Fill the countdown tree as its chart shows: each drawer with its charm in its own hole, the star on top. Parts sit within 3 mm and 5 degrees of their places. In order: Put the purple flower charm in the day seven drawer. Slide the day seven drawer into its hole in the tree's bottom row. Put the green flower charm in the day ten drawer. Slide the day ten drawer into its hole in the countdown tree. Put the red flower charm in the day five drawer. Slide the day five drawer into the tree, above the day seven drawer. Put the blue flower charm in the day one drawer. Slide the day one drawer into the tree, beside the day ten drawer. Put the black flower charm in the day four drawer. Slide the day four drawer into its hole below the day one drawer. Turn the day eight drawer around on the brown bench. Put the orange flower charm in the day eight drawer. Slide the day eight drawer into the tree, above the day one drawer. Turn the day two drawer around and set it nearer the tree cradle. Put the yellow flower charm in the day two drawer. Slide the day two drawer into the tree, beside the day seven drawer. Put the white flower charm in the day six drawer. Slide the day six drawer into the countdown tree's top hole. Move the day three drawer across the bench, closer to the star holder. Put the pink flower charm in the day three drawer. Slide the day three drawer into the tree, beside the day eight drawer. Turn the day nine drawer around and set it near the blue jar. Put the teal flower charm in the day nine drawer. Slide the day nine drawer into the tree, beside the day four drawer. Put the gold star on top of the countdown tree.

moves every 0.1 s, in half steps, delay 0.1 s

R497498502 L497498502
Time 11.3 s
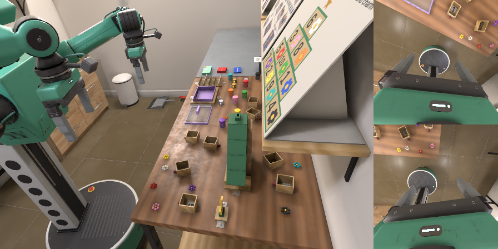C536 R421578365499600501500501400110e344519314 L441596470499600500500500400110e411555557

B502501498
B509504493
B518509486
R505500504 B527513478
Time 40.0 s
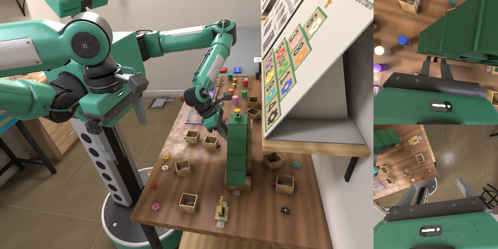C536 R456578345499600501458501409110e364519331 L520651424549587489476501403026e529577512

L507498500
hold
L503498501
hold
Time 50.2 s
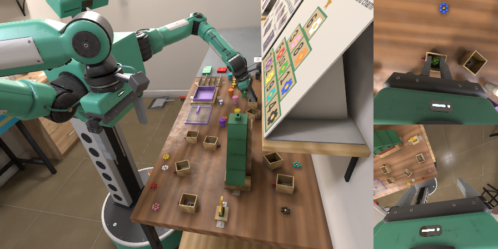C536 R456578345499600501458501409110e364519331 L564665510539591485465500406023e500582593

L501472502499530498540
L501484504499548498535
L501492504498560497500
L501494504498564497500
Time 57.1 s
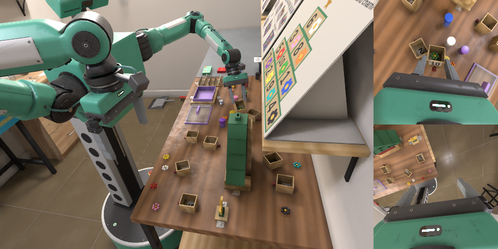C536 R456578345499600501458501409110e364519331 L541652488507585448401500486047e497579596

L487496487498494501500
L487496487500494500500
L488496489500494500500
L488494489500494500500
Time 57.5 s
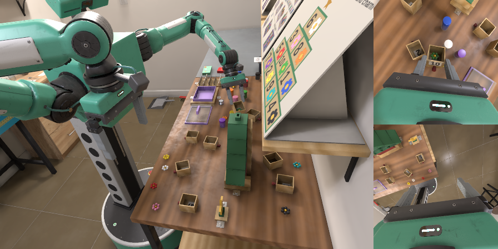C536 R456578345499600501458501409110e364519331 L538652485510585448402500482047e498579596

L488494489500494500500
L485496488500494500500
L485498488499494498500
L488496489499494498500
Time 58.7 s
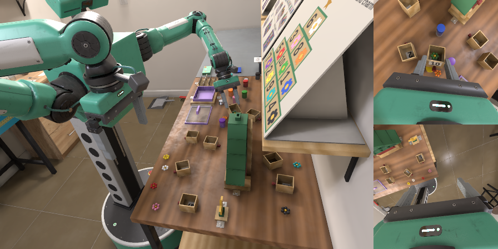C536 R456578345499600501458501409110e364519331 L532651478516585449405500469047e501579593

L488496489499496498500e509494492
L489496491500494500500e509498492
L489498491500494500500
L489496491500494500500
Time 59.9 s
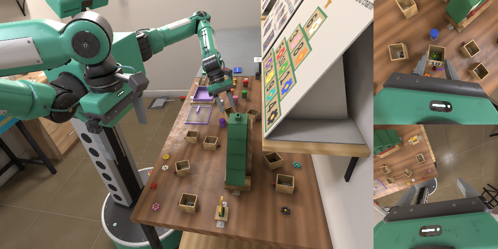C536 R456578345499600501458501409110e364519331 L525649470524584451410500456047e506579587

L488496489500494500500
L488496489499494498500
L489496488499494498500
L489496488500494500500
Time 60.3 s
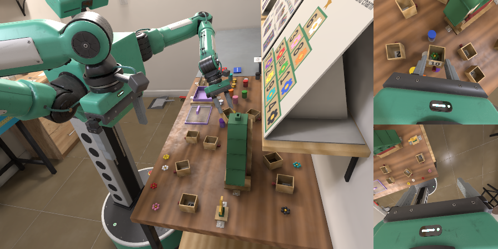C536 R456578345499600501458501409110e364519331 L523649467526584452412500452047e508580584

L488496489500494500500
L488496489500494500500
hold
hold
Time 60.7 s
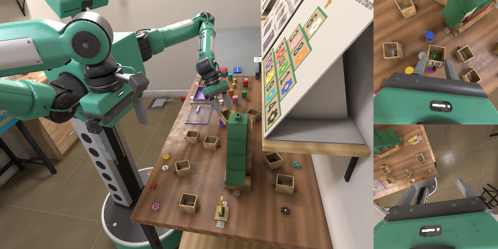C536 R456578345499600501458501409110e364519331 L521648465528584454415500448047e511580581

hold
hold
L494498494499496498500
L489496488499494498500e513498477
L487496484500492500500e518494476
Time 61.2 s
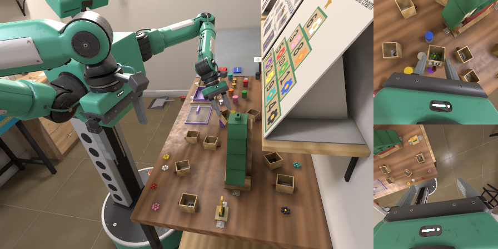C536 R456578345499600501458501409110e364519331 L520648464530584454415500447047e512581580

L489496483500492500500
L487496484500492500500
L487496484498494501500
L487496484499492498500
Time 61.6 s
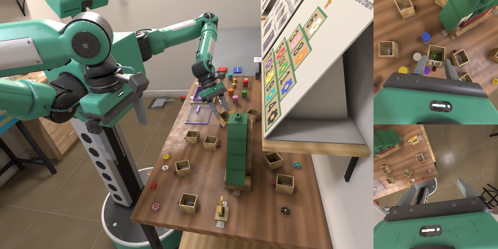C536 R456578345499600501458501409110e364519331 L518648460532584456419500442047e515580574

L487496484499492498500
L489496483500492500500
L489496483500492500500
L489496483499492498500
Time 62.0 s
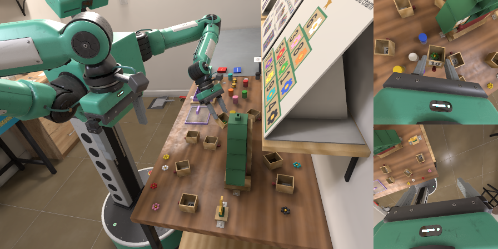C536 R456578345499600501458501409110e364519331 L516647456535583457422500437047e518581569

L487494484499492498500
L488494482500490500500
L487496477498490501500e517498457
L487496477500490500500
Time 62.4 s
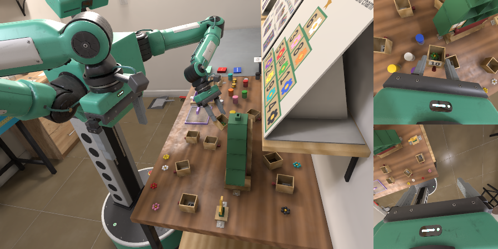C536 R456578345499600501458501409110e364519331 L514646453538583459426500432047e522582562

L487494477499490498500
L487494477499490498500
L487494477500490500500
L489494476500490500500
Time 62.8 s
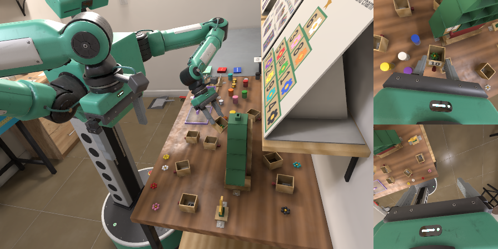C536 R456578345499600501458501409110e364519331 L511646447542583462433500426047e525583552

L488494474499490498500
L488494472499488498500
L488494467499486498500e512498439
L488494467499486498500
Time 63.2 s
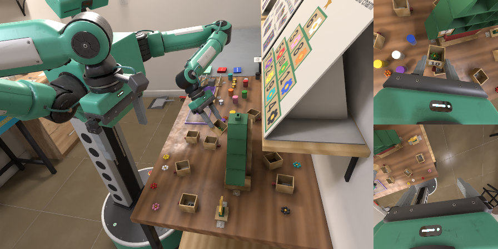C536 R456578345499600501458501409110e364519331 L509645441545582465438500421047e528584541

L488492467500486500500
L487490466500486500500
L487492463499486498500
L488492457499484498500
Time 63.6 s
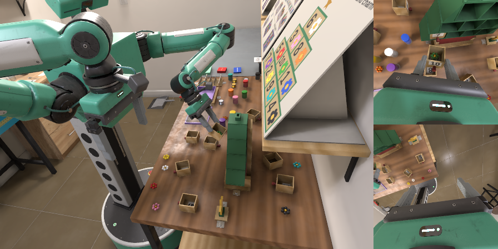C536 R456578345499600501458501409110e364519331 L507643432549582471448500414047e530584527

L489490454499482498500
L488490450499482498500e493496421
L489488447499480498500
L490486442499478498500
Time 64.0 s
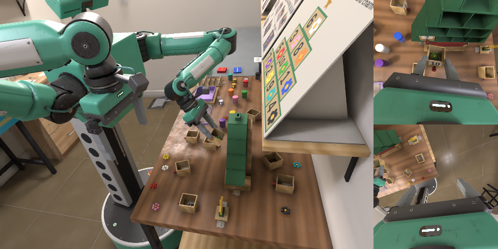C536 R456578345499600501458501409110e364520331 L504642421553582478461500408047e529585511

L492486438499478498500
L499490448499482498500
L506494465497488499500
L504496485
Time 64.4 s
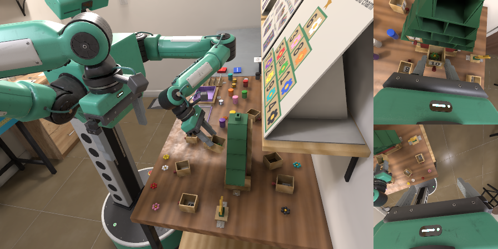C536 R456578345499600501458501409110e364520331 L504640410557581486474501403047e526585494

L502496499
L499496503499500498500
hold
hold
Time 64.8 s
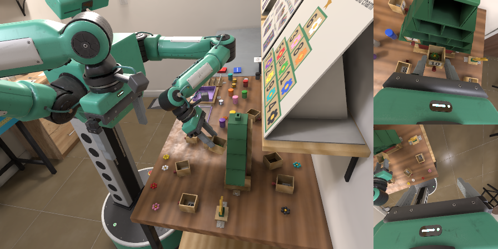C536 R456578345499600501458501409110e364520331 L504639408557581486476500403047e525586492

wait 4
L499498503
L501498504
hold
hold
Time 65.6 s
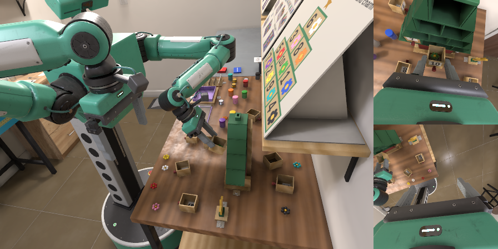C536 R456578345499600501458501409110e364520331 L504639408557581486476500403047e525586492

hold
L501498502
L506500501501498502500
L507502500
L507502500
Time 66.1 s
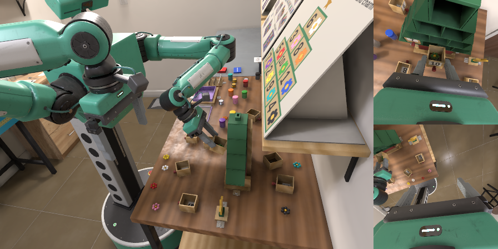C536 R456578345499600501458501409110e364520331 L505639408557581487477500403047e525586492

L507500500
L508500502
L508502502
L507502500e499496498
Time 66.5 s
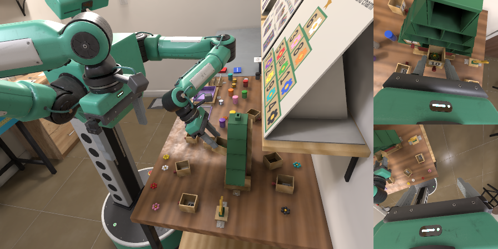C536 R456578345499600501458501409110e364520331 L507640407557581487477500403047e525586493

L499498503e500502500
hold
hold
hold
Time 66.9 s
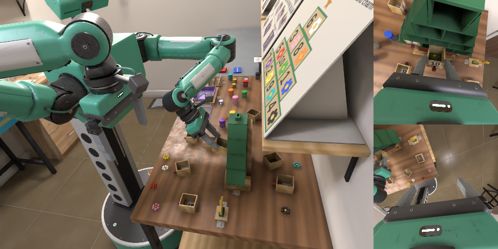C536 R456578345499600501458501409110e364520331 L507640407556581487477500403047e525587493

hold
hold
L495498503
L491498504
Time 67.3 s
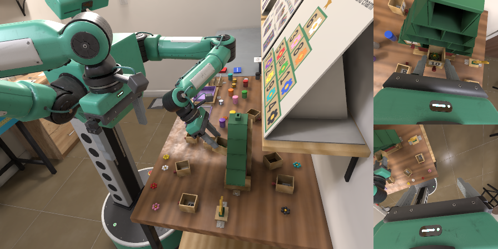C536 R456578345499600501458501409110e364520331 L507640407557581487477500403047e525586493

L491496504502500506500
L495494503502500511500
L498492504502500513500
L498492504503500512500
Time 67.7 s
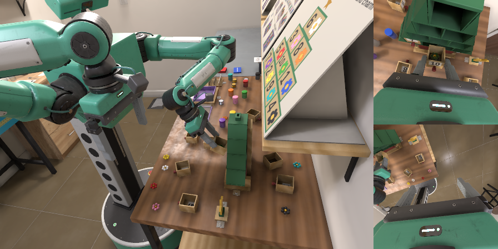C536 R456578345499600501458501409110e364520331 L506640408552584488477500403047e525587493

L498494501503500508500
L498498501
hold
hold
hold
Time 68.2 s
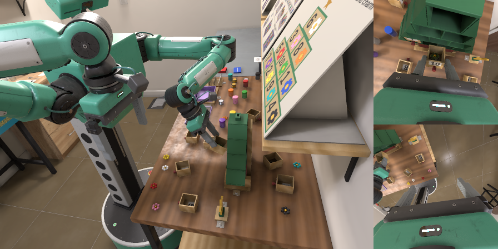C536 R456578345499600501458501409110e364520331 L506639408548587489477500403047e526587494

L499500503498500497500
L498500501496500491500
L500502500496498486500
L500502500496498486500
L503502501498500489500
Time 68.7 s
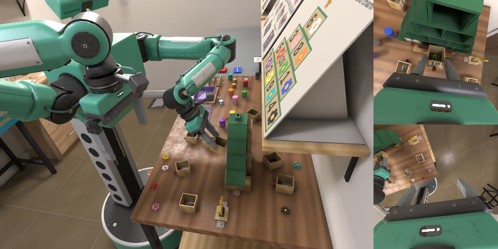C536 R456578345499600501458501409110e364520331 L506639407553584488478500403047e525587493

L506502501
L508502502
L508502502
L507500500499500503500
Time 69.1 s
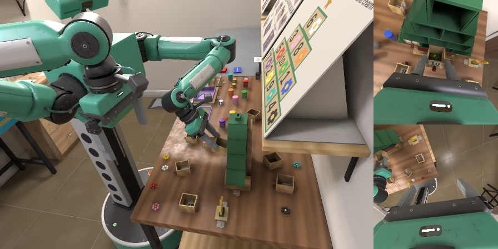C536 R456578345499600501458501409110e364520331 L507640407557581487478500403047e525587492

L499500503500498500500
hold
hold
hold
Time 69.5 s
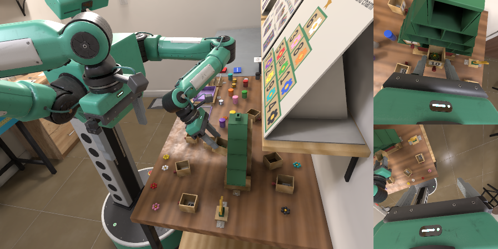C536 R456578345499600501458501409110e364520331 L507641407557581487478500402047e525587492

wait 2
L497502502
L493500504
L493496504501500504500
L494492502502502511500
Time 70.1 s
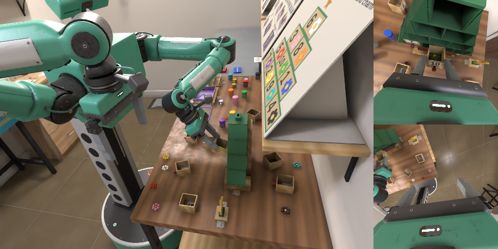C536 R456578345499600501458501409110e364520331 L507641407557581487478500402047e525588492

L497492502502502513500
L497490502502500513500
hold
hold
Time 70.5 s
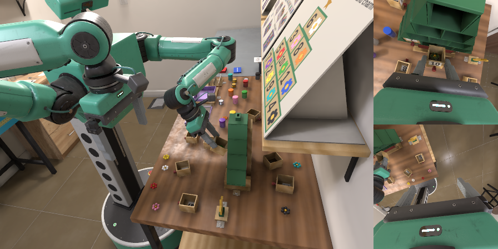C536 R456578345499600501458501409110e364520331 L506639407549586488477499403047e526588494

L499498503500500500500
hold
hold
L499500503498500497500
L499502503496500491500
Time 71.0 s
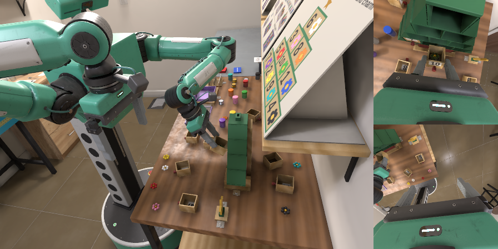C536 R456578345499600501458501409110e364520331 L506639407549587488478500403047e526588494

L501502502497500488500
L501502502497500485500
L503504501497500488500
L506504501
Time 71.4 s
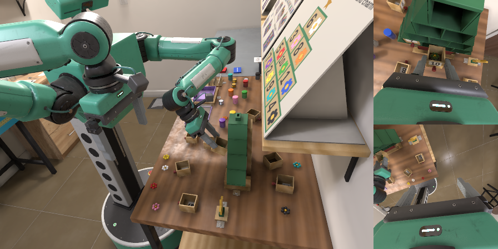C536 R456578345499600501458501409110e364520331 L506640407556582487478499403047e525588493

L508502502
L510500501
L512500499500500500500
L499498503
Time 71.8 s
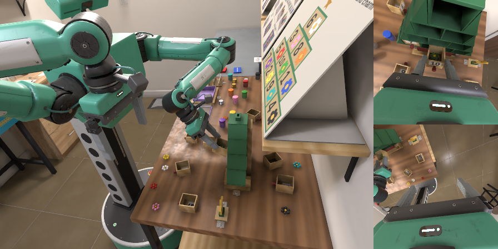C536 R456578345499600501458501409110e364520331 L507641407557581486477499403047e525588493

hold
hold
L499498503
hold
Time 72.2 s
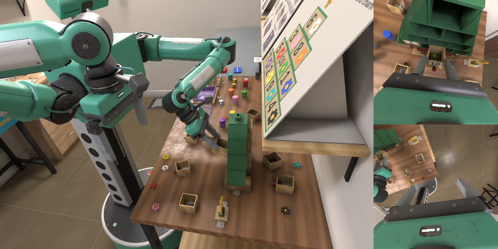C536 R456578345499600501458501409110e364520331 L507641407557581486477499403047e525589493

hold
L495498503
L491498504
L492496503501500504500
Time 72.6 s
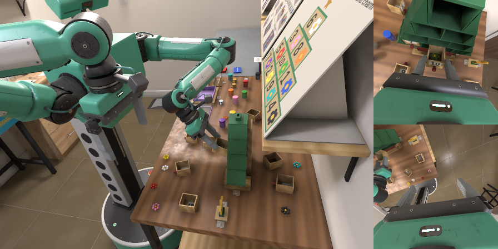C536 R456578345499600501458501409110e364520331 L507641407557581486477499403047e525589492

L497492502502500511500
L499492503502500513500
L499492503501500512500
L499494503502500506500
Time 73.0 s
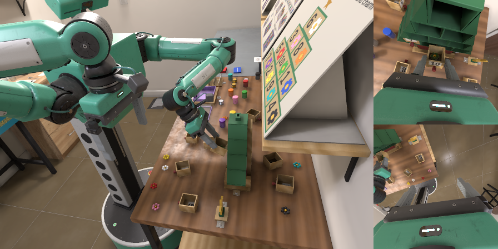C536 R456578345499600501458501409110e364520331 L506640407552584487477499403047e525589493

hold
L497498502
hold
hold
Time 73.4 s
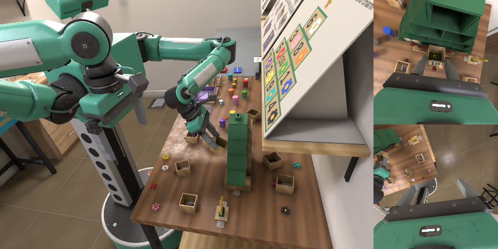C536 R456578345499600501458501409110e364520331 L506639407550586488478499403047e525589494

hold
L499500503499498498500
L501502502497498492500
L501504502497498488500
L501504502498498487500
